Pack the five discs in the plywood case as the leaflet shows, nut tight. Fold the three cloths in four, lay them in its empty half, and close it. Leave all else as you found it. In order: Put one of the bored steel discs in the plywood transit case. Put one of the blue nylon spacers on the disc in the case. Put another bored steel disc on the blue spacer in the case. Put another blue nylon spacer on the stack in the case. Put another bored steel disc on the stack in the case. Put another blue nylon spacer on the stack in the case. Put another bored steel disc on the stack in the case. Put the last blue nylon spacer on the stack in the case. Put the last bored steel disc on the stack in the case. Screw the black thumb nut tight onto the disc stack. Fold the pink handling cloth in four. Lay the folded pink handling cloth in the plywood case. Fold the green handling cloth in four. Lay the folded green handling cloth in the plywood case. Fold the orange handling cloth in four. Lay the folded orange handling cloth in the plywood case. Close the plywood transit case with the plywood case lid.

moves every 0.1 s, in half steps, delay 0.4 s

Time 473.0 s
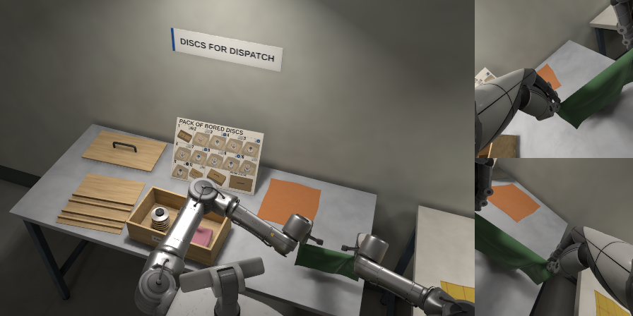C543 R622842487499600500528500596000t517544635i522558637m506555636r489552632e655770384 L573842504499600499461499408000t518451632i524438636m506443634r489445632e478785508

Rt504530486 Lt502480490
Rt504530486 Lt502480490
Rt504531486 Lt502480490
Rt504531486 Lt502480490
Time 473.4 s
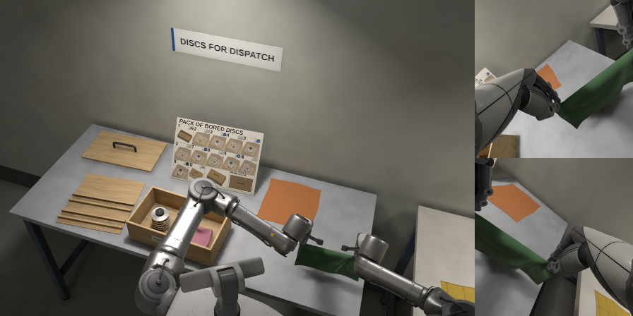C543 R622842487499600500528500596000t517544635i522558637m506555636r489552632e655770384 L573842504499600499461499408000t518451632i524438636m506443634r489445632e478785508

R493498500t504531486 L491498499t502480490
R483498502501498498500t504530486 L480498502t502480490
R467498506t504530486 L466498508t502480490
R450498511t504531486 L449498512t502480490e454496515
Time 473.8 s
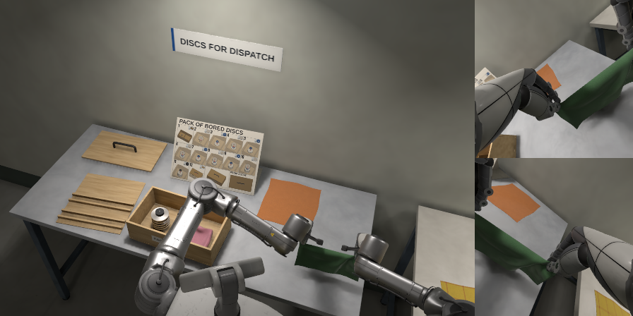C543 R622842487499600500528500596000t517544635i522558637m506555636r489552632e655770384 L573842504499600499461499408000t518451632i524438636m506443634r489445632e478785508

R438498515t504531486 L437500517t502480490e444494514
R434500515t504531486 L433500517500502500500t502480490e437496513
R434500515t504531486 L433500517t502480490
R432498514t504530486 L433498517t502480490
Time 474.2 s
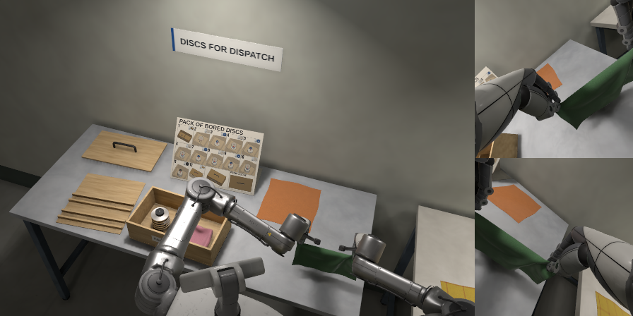C543 R618842488500600500527500596000t517544635i522558637m506555636r489552632e654772389 L569842505499600500461500408000t518451632i524438636m506443634r489445632e471785509

R431500516t504530486 L431500516t502480490
R433500517498498499500t504531486 L430498518500500500500t502480490
R431498516t504531486 L430500518t502480490e427496502
R432498514t504531486 L433500517t502480490e432494498
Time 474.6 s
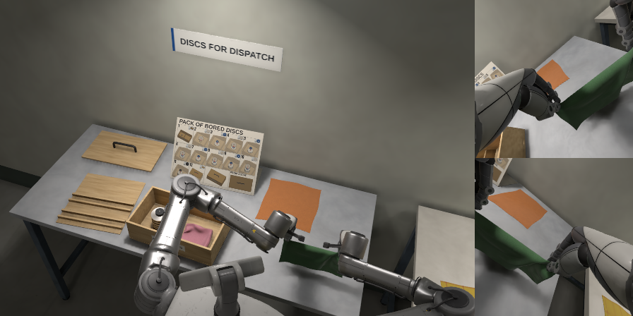C543 R604842492500600500527500596000t517544635i522558637m506555636r489552632e653775400 L555842508500600500460500408000t518451632i524438636m506443634r489445632e457784511

R432500514t504530486 L433500517t502480490e434494494
R434500515t504530486 L433498517t502480490
R434500515t504531486e472508565 L431498516500502500500t502480490
R434500515t504531486e468508564 L431500516t502480490
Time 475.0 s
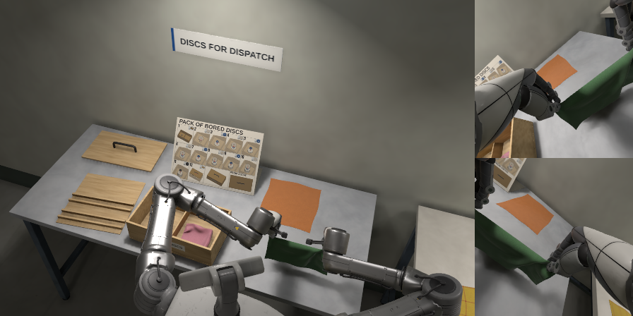C543 R590842495500600499526500596000t517544635i522558637m506555636r489552632e649778413 L541842512500600500460500408000t518451632i524438636m506443634r489445632e442784512

R434498515501498498500t504531486e467508562 L433500517t502480490
R437500513t504530486e464508558 L435500516t502480490
R447500511t504530486 L446498513t502480490
R463498509t504531486 L460498509t502480490
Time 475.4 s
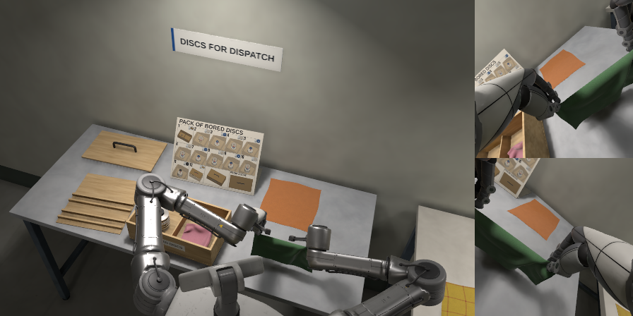C543 R576843498500600499526501596000t517544635i522558637m506555636r489552632e643780427 L527842515500600500460500409000t518451632i524438636m506443634r489445632e427783509

R477498503t504531486 L476500505t502480490
Rt504531486 Lt502480490
Rt504530486 Lt502480490
Rt504530486 Lt502480490
